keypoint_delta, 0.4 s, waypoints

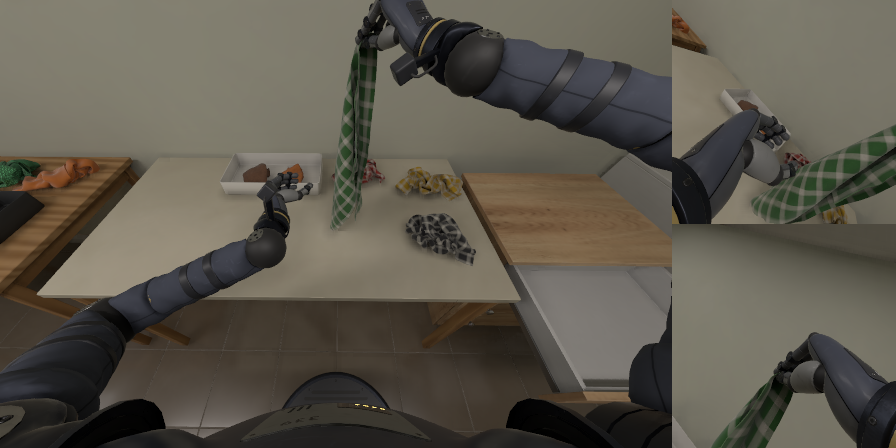R 53 101 534, -47 50 73, -28 -87 41, 0, tips 12 45 124, 22 50 125, 3 51 127, -13 47 121, -28 49 109. L -88 368 446, 61 21 76, 78 1 -63, 35, tips 15 -23 124, 21 -72 125, 4 -72 125, -13 -73 122, -28 -75 109. Base. Head 0 50. Camera 1473, 0 77 64, 100 0 0

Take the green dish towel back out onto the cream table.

R500500500500500500500500500t508539477i497477488m502484492r500501500l500500500 L561501494475491529474491512t500497500i500503500m500502500r500501500l500502500 B500500500
